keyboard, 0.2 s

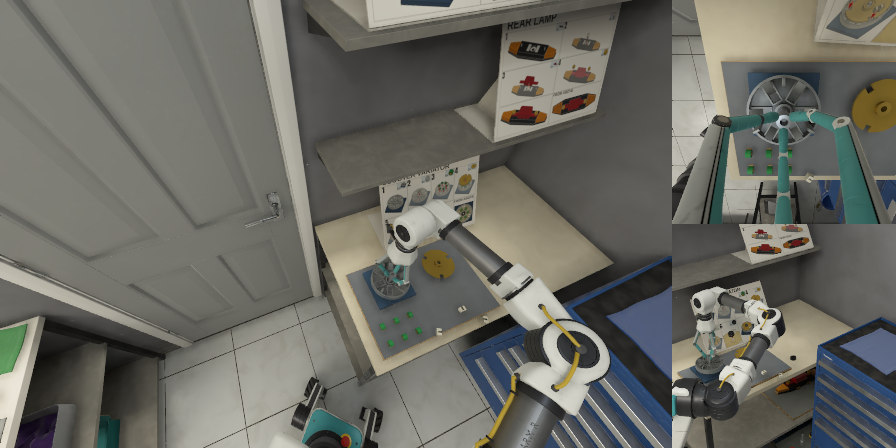R 188 815 363, 0 100 1, 99 0 -14, 18, tips 0 -15 199, 13 8 199, -14 7 199. Base. Camera 919, 0 82 57, 100 0 0

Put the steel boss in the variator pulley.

> f4 w1 x15 index 0 -1 0 middle 0 1 0
